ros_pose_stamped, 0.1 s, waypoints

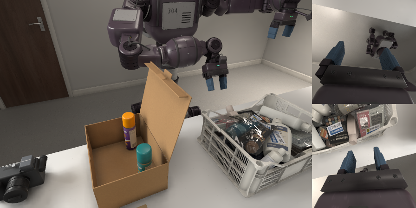R 588 -30 207, 56 -8 -83, -14 -99 0, 49. L 478 402 366, 0 0 -100, 0 -100 0, 94. Camera 1145 -537 574, -78 31 -54, 37 93 0
right_pose: {position: {x: 0.5882, y: -0.0303, z: 0.2067}, orientation: {x: 0.953, y: -0.067, z: 0.295, w: 0.022}}
right_gripper: {position: 0.0485}
left_pose: {position: {x: 0.4776, y: 0.4015, z: 0.3656}, orientation: {x: -1.000, y: 0.000, z: -0.002, w: 0.000}}
left_gripper: {position: 0.0940}

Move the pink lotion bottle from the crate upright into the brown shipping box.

right_pose: {position: {x: 0.6053, y: -0.0057, z: 0.1933}, orientation: {x: 0.942, y: -0.076, z: 0.325, w: 0.024}}
left_pose: {position: {x: 0.4771, y: 0.4016, z: 0.3659}, orientation: {x: -1.000, y: 0.000, z: 0.000, w: 0.000}}
